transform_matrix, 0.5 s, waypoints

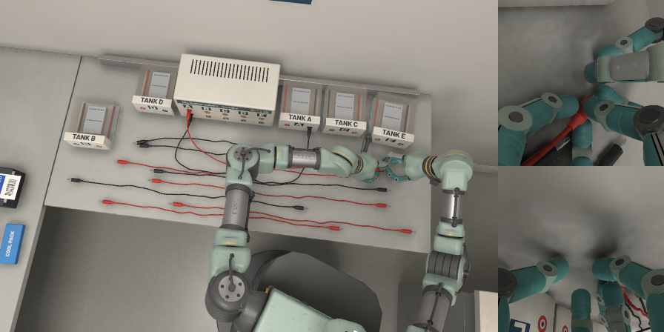R 626 -62 21, 4 50 -86, -82 51 26, 24, tips 0 -20 147, 17 10 146, -18 10 146. L 592 -31 17, 39 -58 -72, 40 -59 70, 8, tips 0 11 146, 10 -5 146, -12 -6 145. Base. Camera 128 205 1242, 22 12 -97, 46 -89 0
right matrix: -0.569 -0.821 0.039 0.626 -0.699 0.508 0.503 -0.062 -0.433 0.259 -0.864 0.021; gripper: 0.024; thumb: 0.000 -0.020 0.147; index: 0.017 0.010 0.146; middle: -0.018 0.010 0.146
left matrix: 0.828 0.401 0.392 0.592 0.561 -0.594 -0.577 -0.031 0.001 0.697 -0.717 0.017; gripper: 0.008; thumb: 0.000 0.011 0.146; index: 0.010 -0.005 0.146; middle: -0.012 -0.006 0.145
base: 0.000 0.000 0.000

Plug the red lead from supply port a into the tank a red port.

right matrix: -0.569 -0.821 0.039 0.628 -0.699 0.508 0.503 -0.064 -0.433 0.259 -0.863 0.082; gripper: 0.025; index: 0.018 0.011 0.147
left matrix: 0.685 0.477 0.551 0.583 0.728 -0.487 -0.483 0.006 0.038 0.731 -0.681 0.072; gripper: 0.000; thumb: 0.000 0.001 0.140; index: -0.004 0.002 0.137; middle: 0.002 0.001 0.137
